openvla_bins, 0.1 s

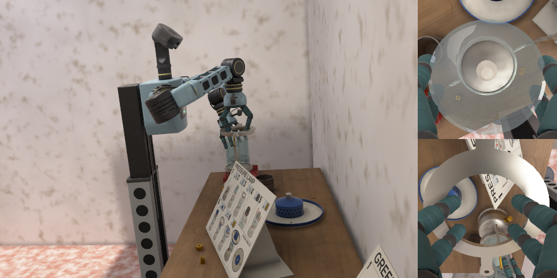R 105 -41 1378, 9 97 22, -99 6 16, 51, tips 18 -35 131, 19 32 131, -19 31 131, -19 -33 131. L 121 12 1688, 38 93 -2, -60 22 -77, 105, tips 19 60 132, 19 -61 132, -19 -58 132, -19 57 132. Base. Camera 1414, -9 -97 -21

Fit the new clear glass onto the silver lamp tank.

128 128 128 128 128 128 254 129 128 128 128 128 128 128 128 128 128 128 128 128 130 129 128 128 128 207 128 128 128 128 128 128 128 128 128 128 128 128 128 128 128
